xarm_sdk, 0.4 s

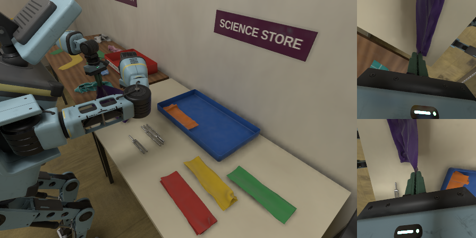R 531 -3 148, -1 8 -100, 96 29 1, 2. L 460 234 148, 1 -8 -100, -96 -27 1, 2. Base. Camera 105 -842 714, 53 58 -62, 75 -66 2
right.set_servo_cartesian([531.0, -3.0, 147.8, 179.2, -4.6, 106.8])
right.set_gripper_position(15)
left.set_servo_cartesian([459.7, 233.7, 147.6, 179.6, -4.4, -74.3])
left.set_gripper_position(15)
base.move(0.0, 0.0, 0.0)

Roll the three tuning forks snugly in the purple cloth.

right.set_servo_cartesian([489.3, -14.7, 193.1, 179.5, -7.1, 101.1])
right.set_gripper_position(22)
left.set_servo_cartesian([442.3, 229.6, 192.9, 179.5, -7.0, -79.8])
left.set_gripper_position(23)
base.move(0.0, -0.1, 0.0)
